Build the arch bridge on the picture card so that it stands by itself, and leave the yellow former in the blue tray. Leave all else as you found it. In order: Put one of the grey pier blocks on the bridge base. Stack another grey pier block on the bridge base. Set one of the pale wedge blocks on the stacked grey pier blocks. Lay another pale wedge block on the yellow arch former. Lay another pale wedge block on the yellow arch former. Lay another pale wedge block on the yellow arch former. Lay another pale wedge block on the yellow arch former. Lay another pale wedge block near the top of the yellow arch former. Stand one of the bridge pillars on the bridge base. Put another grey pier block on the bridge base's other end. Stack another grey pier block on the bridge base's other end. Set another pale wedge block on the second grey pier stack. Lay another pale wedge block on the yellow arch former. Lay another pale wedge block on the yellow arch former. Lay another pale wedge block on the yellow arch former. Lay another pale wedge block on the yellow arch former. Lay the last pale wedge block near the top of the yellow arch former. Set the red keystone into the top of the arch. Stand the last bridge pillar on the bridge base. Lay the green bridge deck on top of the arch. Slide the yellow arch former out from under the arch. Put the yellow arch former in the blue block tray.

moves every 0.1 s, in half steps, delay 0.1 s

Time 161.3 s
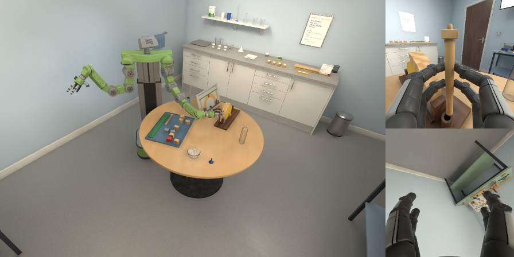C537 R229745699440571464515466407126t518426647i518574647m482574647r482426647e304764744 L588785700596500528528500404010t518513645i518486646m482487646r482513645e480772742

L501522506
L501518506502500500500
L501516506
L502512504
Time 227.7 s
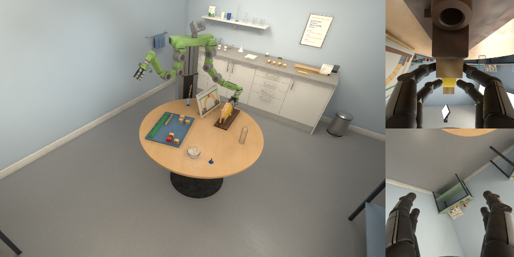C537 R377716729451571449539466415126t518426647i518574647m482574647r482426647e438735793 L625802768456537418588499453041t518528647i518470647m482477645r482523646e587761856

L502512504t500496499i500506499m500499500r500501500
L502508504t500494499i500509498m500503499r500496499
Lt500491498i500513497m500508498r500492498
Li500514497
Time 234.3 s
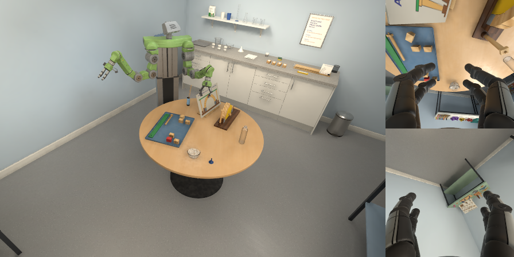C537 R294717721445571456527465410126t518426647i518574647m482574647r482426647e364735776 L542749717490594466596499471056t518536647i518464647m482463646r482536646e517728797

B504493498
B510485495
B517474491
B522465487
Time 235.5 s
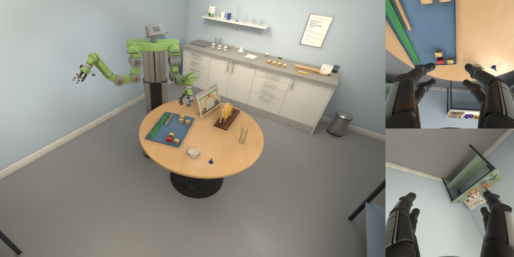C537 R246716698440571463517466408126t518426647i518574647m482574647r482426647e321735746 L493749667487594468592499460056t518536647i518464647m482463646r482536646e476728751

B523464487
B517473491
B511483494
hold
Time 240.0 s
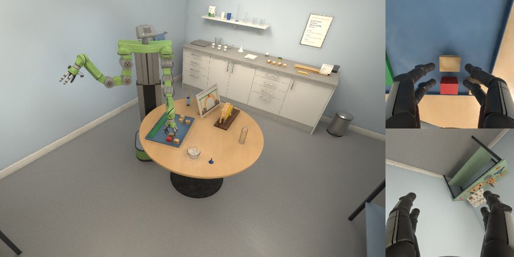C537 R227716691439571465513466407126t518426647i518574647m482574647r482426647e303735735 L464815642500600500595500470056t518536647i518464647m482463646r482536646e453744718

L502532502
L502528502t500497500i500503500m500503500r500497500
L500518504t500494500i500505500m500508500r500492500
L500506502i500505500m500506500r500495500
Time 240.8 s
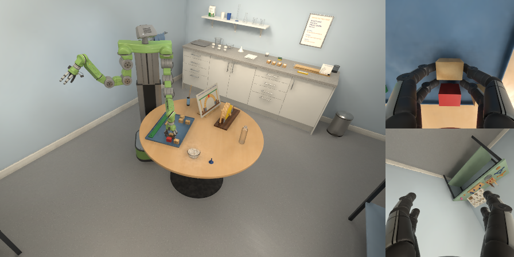C537 R227716691439571465513466407126t518426647i518574647m482574647r482426647e303735735 L464823642499600500595501470043t518529647i518470647m482472646r482528646e453745717

Lt500477491i500533487m500531488r500470488
Lt500477491i500534487m500529488r500472488
L502494502t500483495i500525492m500509497r500491497
L502480502t500490497i500516495m500492504r500508504
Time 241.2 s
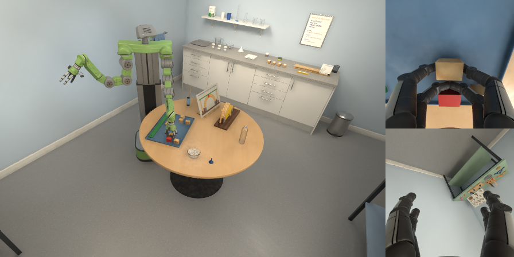C537 R227716691439571465513466407126t518426647i518574647m482574647r482426647e303735735 L464823642499600500595501470039t518526646i518472646m482495639r482506639e453745717

L502462502t500493498i500512497m500488505r500512505
L502444502t500495499i500508498m500487505r500513505
L502428504498500500500t500496499i500506499m500489503r500511503
L507414507494502503500t500497499i500504499m500491502r500508502
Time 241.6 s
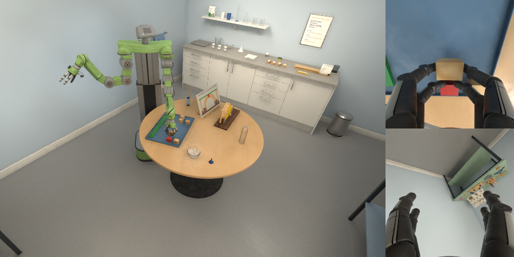C537 R227716691439571465513466407126t518426647i518574647m482574647r482426647e303735735 L465814642500600499595500470040t518528646i518471646m482483644r482518644e453744718

L511408509489506507500t500498499r500506501
L515402512485508508500t500494499i500508498m500501500r500499500
L517398512483508508500t500490498i500514497m500508498r500492498e511492529
L517396512481508510500t500483495i500523493m500517494r500483494
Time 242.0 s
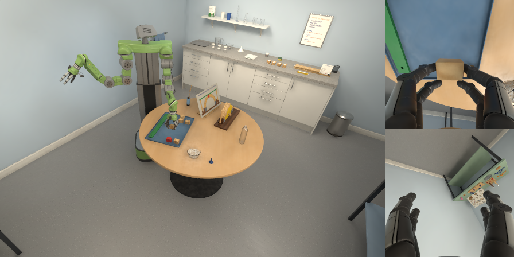C537 R227716691439571465513466407126t518426647i518574647m482574647r482426647e303735735 L466794643495599490594501466041t518528646i518471646m482478645r482523645e454742724

L517396512481508510500t500483495i500525492m500517494r500483494
L517396514481508510500t500487496i500519494m500506498r500494498
L517398514481510510500t500491498i500514497m500494503r500506503
L517396514481510510500t500494498i500510498m500488504r500512504
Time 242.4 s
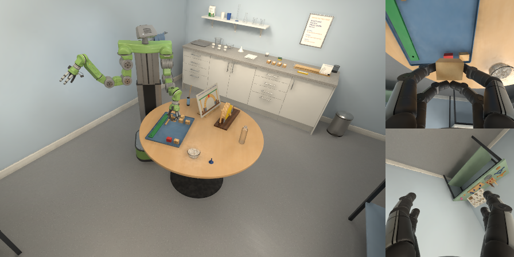C537 R227716691439571465513466407126t518426647i518574647m482574647r482426647e303735735 L469772645488596475592501460039t518527646i518472646m482492641r482508641e456739730

L517398512481508510500t500496499i500507499m500488504r500512504
L517406512483508508500t500497499i500505499m500490502r500510502
L515416510485508508500t500497500i500503500m500492502r500508502
L511436507489506507500t500495499i500506498m500498500r500502500
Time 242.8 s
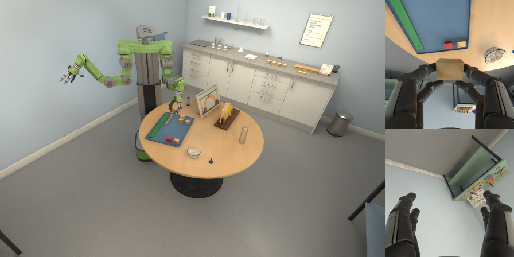C537 R227716691439571465513466407126t518426647i518574647m482574647r482426647e303735735 L472751647481591463589500454041t518528646i518471646m482479645r482522645e459732733

L507456507491504505500t500491498i500512497m500505499r500495499
L504476504t500487496i500518495m500512496r500488496
hold
Lt500487497m500507498r500493498
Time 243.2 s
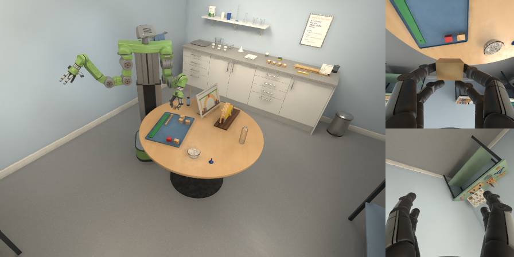C537 R227716691439571465513466407126t518426647i518574647m482574647r482426647e303735735 L473743648477588459588500452040t518527646i518471646m482484643r482516643e461728734

Lt500490498i500514497m500499501r500501501
Lt500493499i500511498m500494503r500506503
Lt500494499i500509499m500492503r500508503
Lt500496499i500506499m500492502r500508502 B499502501
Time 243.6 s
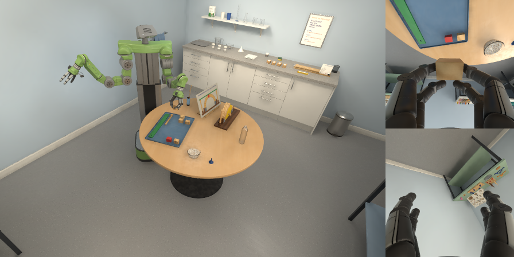C537 R227716691439571465513466407126t518426647i518574647m482574647r482426647e303735735 L473743648477588459588501452040t518527647i518471646m482484644r482516644e461728734

Lt500496499i500505499m500494501r500506501 B494510503
Lt500497499m500495501r500505501 B487520507
L509498509i500504499 B480531510
Lt500496499i500506499m500499500r500501500 B474540514
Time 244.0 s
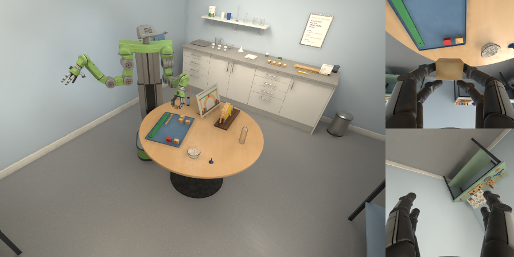C537 R232718692440571465514466407126t518426647i518574647m482574647r482426647e308735737 L479744652478589459588500453041t518528647i518470647m482477646r482523646e465728738

Lt500492499i500511498m500505499r500495499 B469547516
Lt500490498i500515497m500509498r500491498 B466552518
B465555519
Lt500492498i500512497m500502499r500498499 B465555519
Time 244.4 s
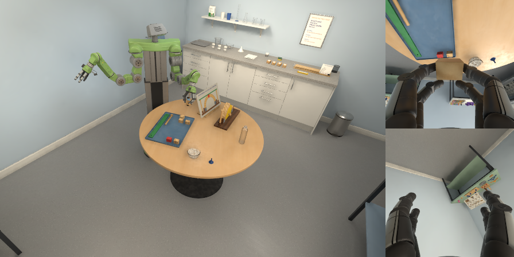C537 R256716703441571461519465408126t518426647i518574647m482574647r482426647e327735749 L505743675480588458591501458040t518527647i518471647m482482645r482518645e484728757

Lt500494499i500509498m500497501r500503501 B466552518
Lt500495499i500507499m500494502r500506502 B468548516
Lt500496499i500506499m500494502r500506502 B472542514
Lt500496499i500505499m500495501r500505501 B478534512
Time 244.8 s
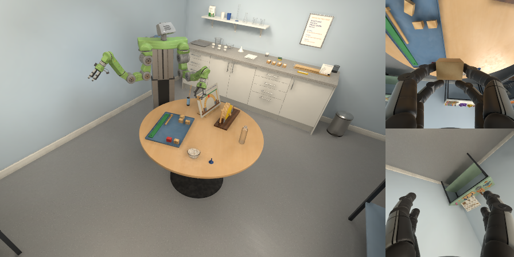C537 R279716714443571458523466409126t518426647i518574647m482574647r482426647e348735764 L529744698482588457593501462041t518528647i518471647m482480645r482520645e505728780

Lt500497499i500505499 B484524509
Li500504499m500497500r500503500 B491514505
B497507502
B500510503
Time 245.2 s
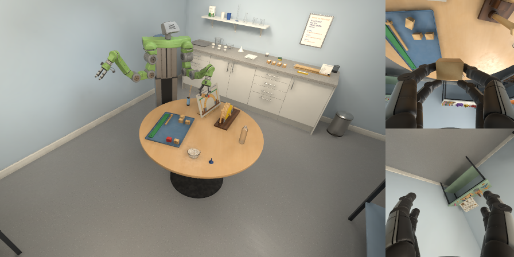C537 R290715719444571457526465410126t518426647i518574647m482574647r482426647e358735772 L540743710483588456594501465041t518528647i518470647m482476646r482525646e515728792

Lt500495499i500508499m500503500r500497500 B499521506
Lt500492498i500512497m500507498r500493498 B497534509
Lm500507498r500493498 B496544512
Lt500493498i500510497m500503499r500497499 B495553515
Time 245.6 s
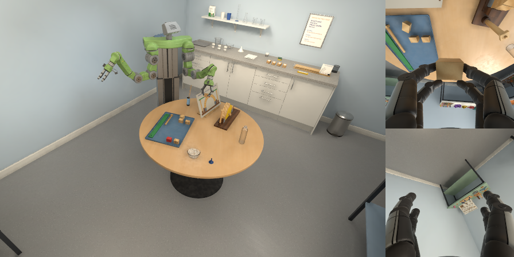C537 R299718718445572456527466410126t518426647i518574647m482574647r482426647e367735774 L549743713485589457594500466040t518528647i518471647m482479645r482521645e523728796

Lt500494499i500507499m500499501r500502501 B494559517
Lt500495499i500506499m500496501r500504501 B494563518
Lt500496499i500505499m500496501r500504501 B495563518
Lt500497499i500505499m500496501r500504501 B495561517
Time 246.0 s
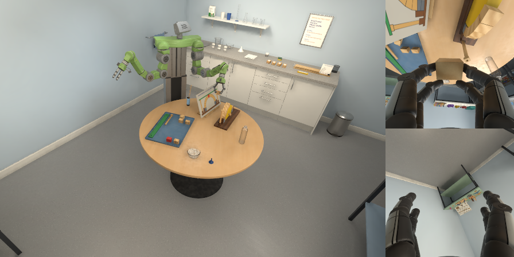C537 R330716722447571453532466412126t518426647i518574647m482574647r482426647e392735780 L581744731486588455596501471041t518528647i518471647m482479645r482522645e547728810

B495557516
B495551515
Lt500495499i500507498m500502499r500498499 B496543512
Lt500493499i500510498m500504499r500496499 B497533509
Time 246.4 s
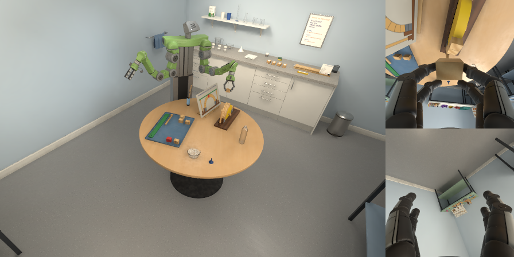C537 R358716727449571451536466413126t518426647i518574647m482574647r482426647e418735787 L607744746488588455597501476041t518528647i518470647m482476646r482525646e571728825

Lm500505499r500495499 B498521506
Lt500493498i500510498
Lt500494498i500508498m500501500r500499500
Lt500495499i500507499m500497501r500502501
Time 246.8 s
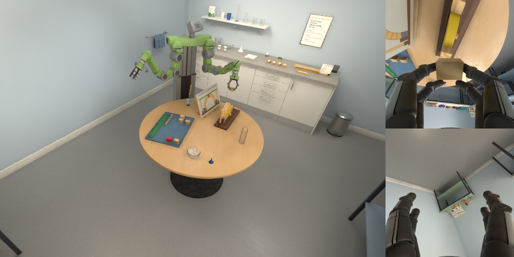C537 R366716729450571450537466414126t518426647i518574647m482574647r482426647e428735791 L615744752488588454597501477040t518527647i518471647m482481645r482520645e580728831

Lt500496499i500506499m500496501r500504501
Lt500497500i500505499m500496501
Lm500497500r500503500
Li500504499r500502500
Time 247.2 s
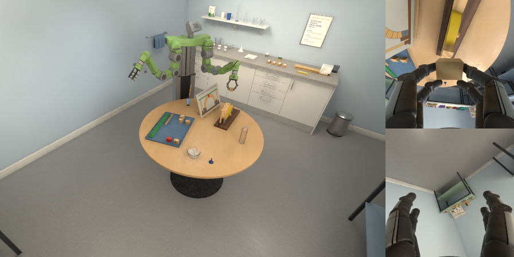C537 R365717728450571450537466414126t518426647i518574647m482574647r482426647e427735790 L614743751489588455597500477041t518528647i518471647m482477646r482523646e580728831

Lt500497499m500498500r500502500
hold
hold
Lt500495499i500507499m500503500r500497500
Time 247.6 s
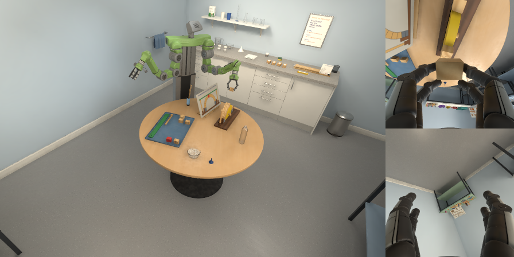C537 R365716728450571450537466414126t518426647i518574647m482574647r482426647e428735790 L614744751489588455597501477042t518528647i518470647m482475646r482525646e580728831

L509496507498502502500t500491498i500512497m500507498r500493498
L527490515495504506500t500490498i500514497m500509498r500491498
L546484525493506509500t500492498i500511498m500505499r500495499
L563480531491508513500t500494498i500509498m500499500r500501500
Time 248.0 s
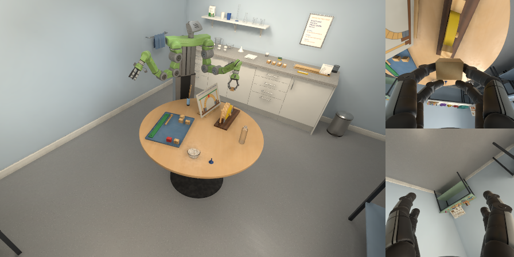C537 R365716728450571450537466414126t518426647i518574647m482574647r482426647e427735790 L617742753486587453597503475040t518527647i518471647m482482644r482519644e582727832

L569490533488512515500t500496499i500507499m500496501r500504501
L569512533484516514500t500497499i500506499m500495501r500505501
L558538538482516514500i500505499m500495501r500505501
L543556549479514512500
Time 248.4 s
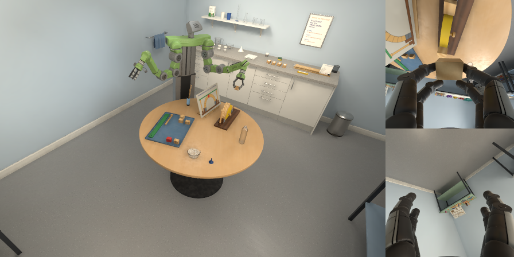C537 R365716728450571450537466414126t518426647i518574647m482574647r482426647e427735790 L631742759472580447593510465041t518528647i518470647m482479645r482522645e592724834

L530568561477510510500t500497499i500504499m500497501r500503501
L520570573473506507500t500495499i500508498m500501500r500499500
L514568574471504507500t500493499i500511498m500505499r500495499
L509566571471502507500t500491498i500513497m500508498r500492498
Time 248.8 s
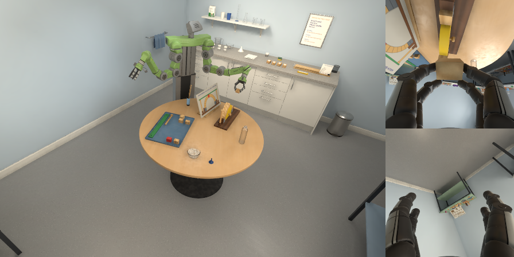C537 R365716728450571450537466414126t518426647i518574647m482574647r482426647e427735790 L637756772463568436590509457041t518528647i518471647m482476646r482524646e594733844

L502568559471502507500i500512497m500506498r500494498
L492570539471502507500t500493498i500509498m500501500r500499500
L479574512473502507500t500495499i500507499m500496501r500504501
L468578483475502505500t500496499i500506499m500495502r500505502
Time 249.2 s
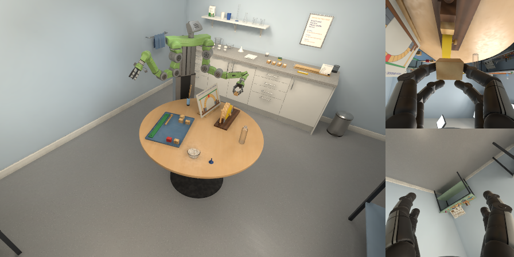C537 R365716728450571450537466414126t518426647i518574647m482574647r482426647e427735790 L636771782459551424589503454040t518527647i518471647m482482644r482518644e590745853

L460572460479502506500i500505499m500495501r500505501
L457566449483502506500t500497499m500496501r500504501
L463552450490502503500i500504499
L474536461494500501500m500498500r500502500
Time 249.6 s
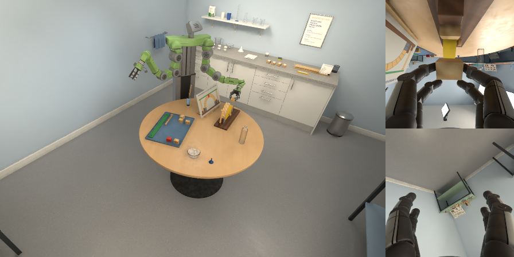C537 R365716728450571450537466414126t518426647i518574647m482574647r482426647e427735790 L628785773456537419588501452041t518528647i518470647m482477646r482524646e585754853

L484518476496500502500t500495499i500507499m500501500r500499500
L493506491t500493499i500510498m500505499r500495499
L498500500t500491498i500513497m500508498r500492498
Lt500492498i500512497m500506498r500494498
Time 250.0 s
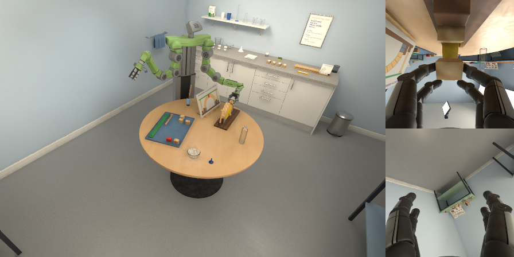C537 R365716728450571450537466414126t518426647i518574647m482574647r482426647e427735790 L625789768455535418588500452041t518527647i518471647m482478646r482522646e584757851

Lt500494499i500509498m500501500r500499500
L500504500t500496499i500507499m500496501r500504501
L500516500t500497499i500506499m500494501r500506501
L500526500i500505499m500495501r500505501
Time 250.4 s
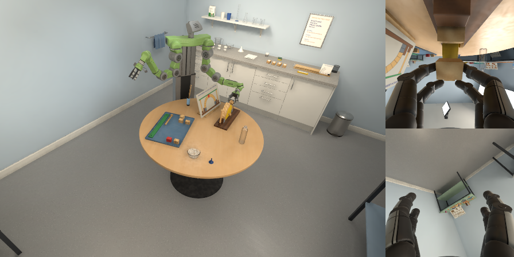C537 R365716728450571450537466414126t518426647i518574647m482574647r482426647e427735790 L625790768455535418588500452041t518528647i518471647m482480645r482520645e584757851

L500528498t500497499m500496501r500504501
L498524498m500499501r500501501
L498518500500500498500t500494499i500509498m500503499r500497499
L498514500t500492498i500511497m500506498r500494498
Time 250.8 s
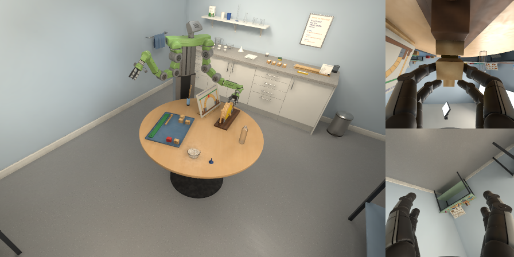C537 R365716728450571450537466414126t518426647i518574647m482574647r482426647e427735790 L625796767455535418588500452041t518528647i518471647m482476646r482524646e585758851

L498512500
L500508500t500494499i500509498m500501500r500499500
Lt500495499i500507499m500498501r500502501
L500500502t500496499i500506499m500496501r500504501
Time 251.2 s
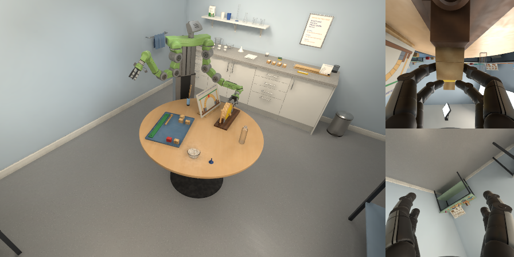C537 R365716728450571450537466414126t518426647i518574647m482574647r482426647e427735790 L625798767455536418588499452040t518528647i518471647m482481645r482520645e585759850

Lt500496499i500505499m500496501r500504501
Lt500497499i500504499m500496501
Lt500498499i500502499m500499500r500501500
Lt500499500i500501500m500502500r500498500
Lt500501500i500499500m500502499r500499499
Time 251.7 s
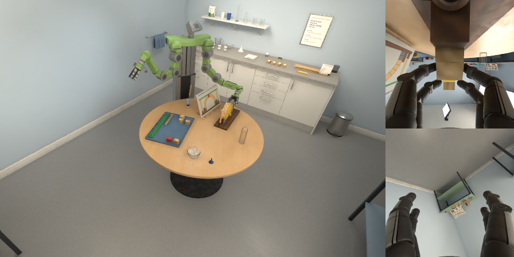C537 R365716728450571450537466414126t518426647i518574647m482574647r482426647e427735790 L625798767455536418588499452042t518529647i518470647m482477646r482523646e585759850

Lt500502500i500498500m500500499r500500499
Lt500502500i500498500m500498500r500502500
Lt500503500i500497500m500497500r500503500
Lt500505500i500495500m500490501r500510501
Lt500504500i500497500m500490501
Lr500508501
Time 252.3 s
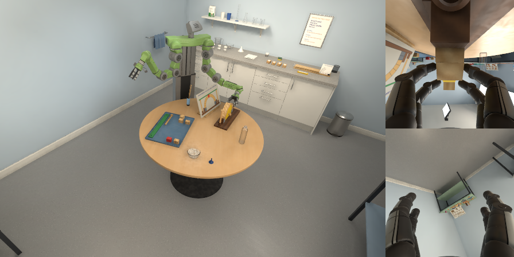C537 R365716728450571450537466414126t518426647i518574647m482574647r482426647e427735790 L625798767455536418588500452051t518534647i518466647m482472646r482528646e585759850

Lm500495501
hold
hold
L505488511t500502500i500498500m500498500r500503500
L510476521m500498500
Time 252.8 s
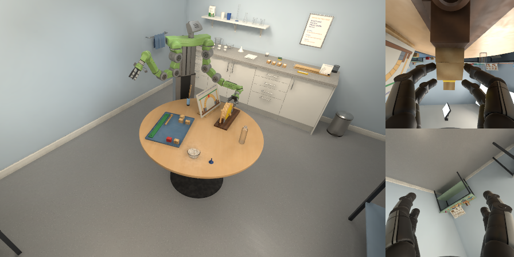C537 R365716728450571450537466414126t518426647i518574647m482574647r482426647e427735790 L625798767455536418588499452053t518535647i518465647m482466647r482534646e585759850

L515466530
L517458534
L515444528
L512436519
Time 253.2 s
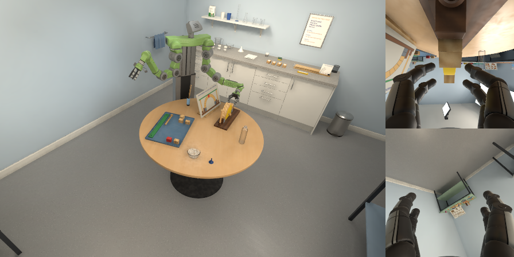C537 R365716728450571450537466414126t518426647i518574647m482574647r482426647e427735790 L627791772455536418588499452056t518537647i518464647m482464647r482536646e585757852

L505442509
L502456504
L500478502
hold
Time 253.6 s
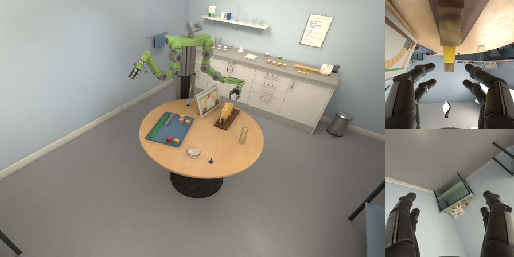C537 R365716728450571450537466414126t518426647i518574647m482574647r482426647e428735790 L629780774455536418588499452057t518537647i518464647m482464647r482536646e585754853

hold
L500498502
hold
R500490502e500492500 L500490502e500488500
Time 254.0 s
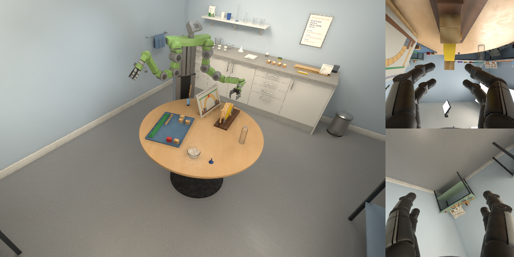C537 R365716728450571450537466414126t518426647i518574647m482574647r482426647e427735790 L629779774455536418588499452057t518537647i518464647m482464647r482536646e585754853

R500476502e500478500 L500478502e500474500
R500462504e500462500 L500462502e500460500
R500452504e500452500 L500452504e500452500
R500440504e498444498 L500442504e500448500
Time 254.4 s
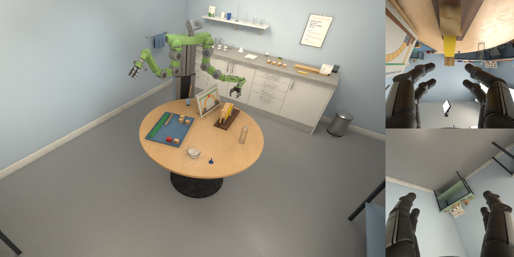C537 R365710728450571450537466414126t518426647i518574647m482574647r482426647e427730790 L629773774455536418588499452057t518537647i518464647m482464647r482536646e585749853

R500440502e498444496 L500442502e500450500
R500448502e500450498 L500448502e500452498
R500452502e500454500 L500452502e500454500
R500456502e500458500 L500456502e500456500
